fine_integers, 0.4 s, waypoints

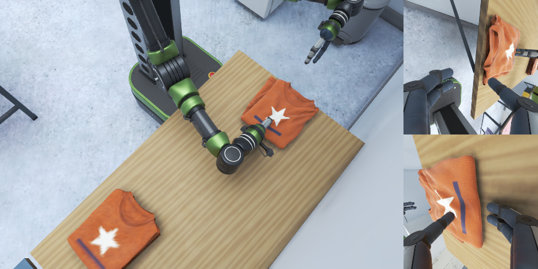R 639 -185 40, 1 61 -79, -2 -79 -61, 56, tips 0 -37 146, 12 36 147, -12 36 147. L 598 155 72, 4 -64 -77, -2 -77 64, 60, tips 0 39 145, 12 -38 146, -12 -38 147. Base. Camera 748 -635 1102, -23 26 -94, 74 67 1
63947,-18544,3976,-24856,236,-22,5560,0,-3705,14570,1151,3566,14661,-1152,3563,14707,59824,15489,7190,24442,-80,629,5960,0,3887,14517,1152,-3796,14646,-1151,-3769,14667,0,0,0

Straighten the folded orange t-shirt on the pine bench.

63805,-18397,3724,-24809,158,-69,4596,0,-3205,14570,1152,3066,14661,-1152,2963,14707,59815,15503,7192,24432,-82,630,5985,0,3868,14516,1151,-3830,14649,-1152,-3839,14661,1,24,1
